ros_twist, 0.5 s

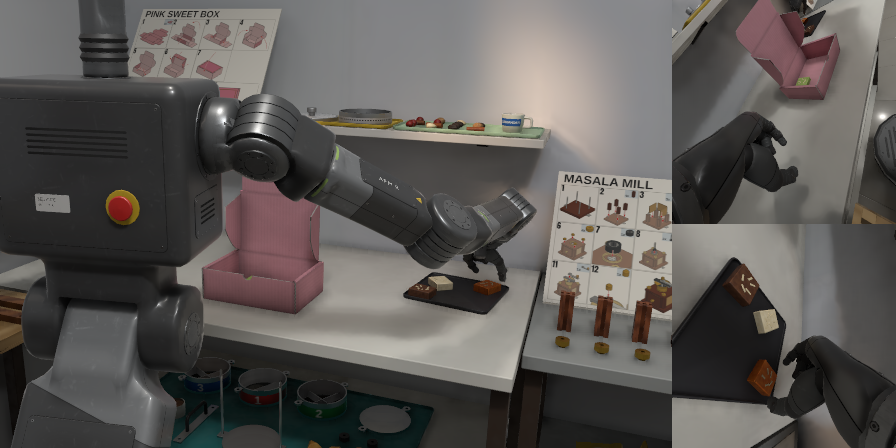R 554 -587 47, 40 -32 -86, 62 78 0, 36, tips 15 12 125, 15 82 125, 6 44 74, -10 40 66, -21 39 59. L 383 215 146, 0 0 -100, -60 80 0, 22, tips 15 -21 124, 15 -73 125, 6 -43 74, -10 -40 66, -21 -39 60. Base. Camera -905 -477 536, 95 15 -26, 16 -99 2

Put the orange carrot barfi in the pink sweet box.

right_twist: {linear: {x: -0.003, y: 0.005, z: -0.051}, angular: {x: -0.02, y: 0.00, z: -0.02}}
right_gripper: {position: 0.036}
right_thumb: {thumb_x: 0.000, thumb_y: 0.000, thumb_z: 0.000}
right_index: {index_x: 0.000, index_y: 0.000, index_z: 0.000}
right_middle: {middle_x: 0.000, middle_y: 0.000, middle_z: 0.000}
right_ring: {ring_x: 0.000, ring_y: 0.000, ring_z: 0.000}
right_little: {little_x: 0.000, little_y: 0.000, little_z: 0.000}
left_twist: {linear: {x: 0.000, y: 0.000, z: 0.000}, angular: {x: 0.00, y: 0.00, z: 0.00}}
left_gripper: {position: 0.022}
left_thumb: {thumb_x: 0.000, thumb_y: 0.000, thumb_z: 0.000}
left_index: {index_x: 0.000, index_y: 0.000, index_z: 0.000}
left_middle: {middle_x: 0.000, middle_y: 0.000, middle_z: 0.000}
left_ring: {ring_x: 0.000, ring_y: 0.000, ring_z: 0.000}
left_little: {little_x: 0.000, little_y: 0.000, little_z: 0.000}
cmd_vel: {linear: {x: 0.000, y: 0.000}, angular: {z: 0.000}}
